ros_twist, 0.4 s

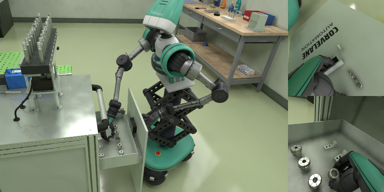R 468 207 29, -16 29 -94, 88 47 -1, 19, tips 15 25 124, 21 62 126, 4 56 125, -12 53 122, -28 55 109. L 284 222 158, 97 1 23, -23 0 97, 78, tips 15 0 125, 21 -94 125, 4 -94 126, -13 -94 121, -27 -92 108. Camera 602 1276 1041, -26 -81 -53, -96 26 8

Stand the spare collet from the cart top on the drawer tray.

right_twist: {linear: {x: 0.000, y: 0.003, z: -0.007}, angular: {x: 0.00, y: 0.00, z: 0.00}}
right_gripper: {position: 0.004}
right_thumb: {thumb_x: 0.000, thumb_y: 0.000, thumb_z: 0.000}
right_index: {index_x: 0.000, index_y: 0.000, index_z: 0.000}
right_middle: {middle_x: 0.000, middle_y: 0.000, middle_z: 0.000}
right_ring: {ring_x: 0.000, ring_y: 0.000, ring_z: 0.000}
right_little: {little_x: 0.000, little_y: 0.000, little_z: 0.000}
left_twist: {linear: {x: 0.001, y: -0.005, z: -0.010}, angular: {x: 0.01, y: 0.01, z: -0.01}}
left_gripper: {position: 0.062}
left_thumb: {thumb_x: 0.000, thumb_y: 0.000, thumb_z: 0.000}
left_index: {index_x: 0.000, index_y: 0.000, index_z: 0.000}
left_middle: {middle_x: -0.001, middle_y: 0.000, middle_z: -0.003}
left_ring: {ring_x: 0.000, ring_y: 0.000, ring_z: 0.000}
left_little: {little_x: 0.000, little_y: 0.000, little_z: 0.000}
